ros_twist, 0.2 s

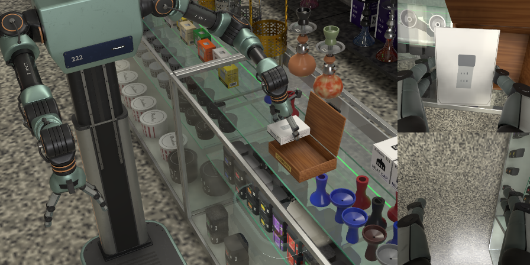R 657 -236 1190, 0 0 -100, 0 100 0, 126, tips 0 -75 146, 12 74 147, -12 74 147. L 380 556 1014, -6 25 -97, 100 5 -5, 83, tips 0 53 146, 12 -48 146, -12 -47 146. Camera 1886 -328 2253, -76 28 -58, 39 92 -7

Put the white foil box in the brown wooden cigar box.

right_twist: {linear: {x: 0.000, y: 0.000, z: 0.000}, angular: {x: 0.00, y: 0.00, z: 0.00}}
right_gripper: {position: 0.126}
right_thumb: {thumb_x: 0.000, thumb_y: 0.000, thumb_z: 0.000}
right_index: {index_x: 0.000, index_y: 0.000, index_z: 0.000}
right_middle: {middle_x: 0.000, middle_y: 0.000, middle_z: 0.000}
left_twist: {linear: {x: 0.149, y: 0.036, z: -0.019}, angular: {x: 0.02, y: -0.07, z: -0.02}}
left_gripper: {position: 0.068}
left_thumb: {thumb_x: 0.000, thumb_y: 0.000, thumb_z: 0.000}
left_index: {index_x: 0.000, index_y: 0.000, index_z: 0.000}
left_middle: {middle_x: 0.000, middle_y: 0.000, middle_z: 0.000}
